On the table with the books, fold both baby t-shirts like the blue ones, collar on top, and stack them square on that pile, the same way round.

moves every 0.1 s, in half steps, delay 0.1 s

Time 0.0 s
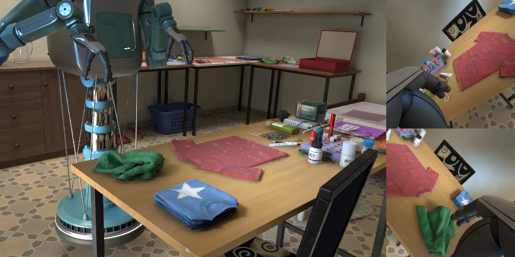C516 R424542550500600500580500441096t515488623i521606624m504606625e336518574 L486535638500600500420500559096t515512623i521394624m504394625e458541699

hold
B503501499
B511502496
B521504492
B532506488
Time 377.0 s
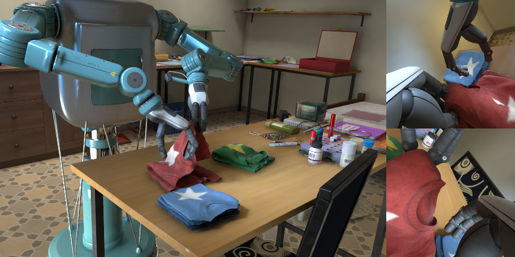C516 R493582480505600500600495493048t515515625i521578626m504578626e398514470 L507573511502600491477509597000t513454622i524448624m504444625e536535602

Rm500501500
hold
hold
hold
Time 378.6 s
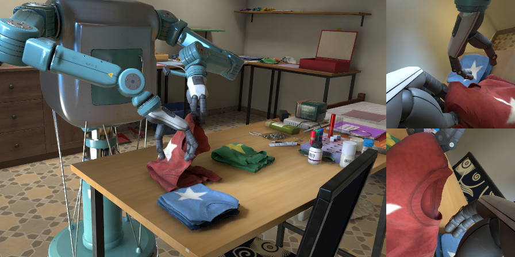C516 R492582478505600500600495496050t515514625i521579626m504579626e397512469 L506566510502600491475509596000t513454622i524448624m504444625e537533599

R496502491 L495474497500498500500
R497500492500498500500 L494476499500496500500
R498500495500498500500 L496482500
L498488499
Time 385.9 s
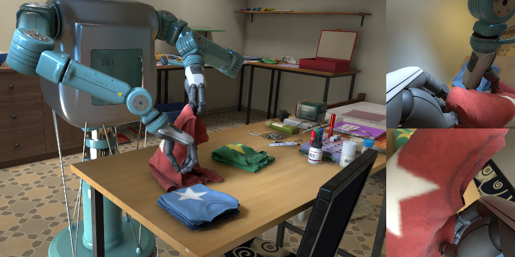C516 R496594484504600500599496512000t516543621i520557624m504555623e405518472 L504559510502600491472509596000t513454622i524448624m504444625e537531597

Rt503522490i500482493
Rm501495498
Rt503522489i500481492m501494498
Rt504522489
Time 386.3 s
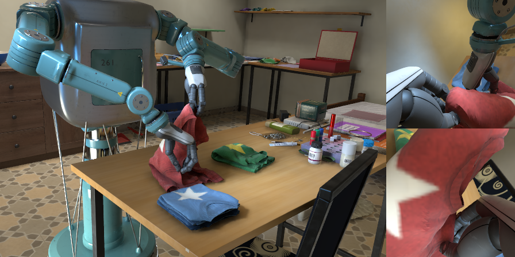C516 R496594484504600500599496512000t515544621i522555624m504554623e405518472 L504559510502600491472509596000t513454622i524448624m504444625e537531597

Rm500493498
Ri493487494
hold
Rm500493497
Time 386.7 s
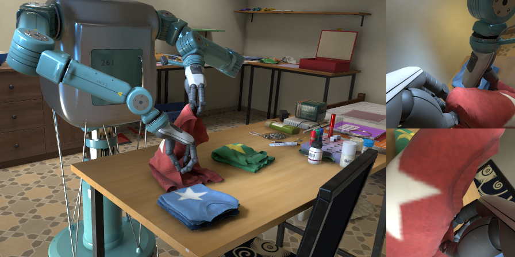C516 R496594484504600500599496512000t514546621i525552624m504554624e405518472 L504559510502600491472509596000t513454622i524448624m504444625e537531597

Rt505521490i496485493
hold
Rm501492497
Rt504522489i492488494
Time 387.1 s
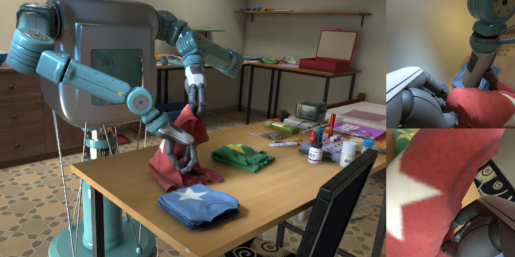C516 R496594484504600500599496512000t514546621i527550623m503554624e405518472 L504559510502600491472509596000t513454622i524448624m504444625e537531597

Rm501491496
Ri494485493
Ri500482491
hold
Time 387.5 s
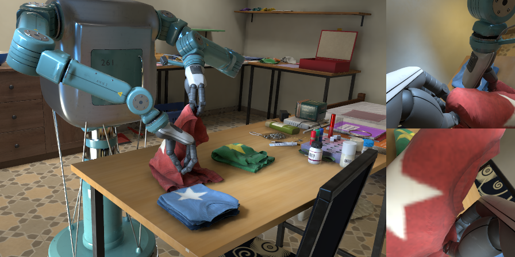C516 R496594484504600500599496512000t512547621i522552625m503555625e405518472 L504559510502600491472509596000t513454622i524448624m504444625e537531597

Ri496483492m502489495
Rt507522489
hold
R497496501
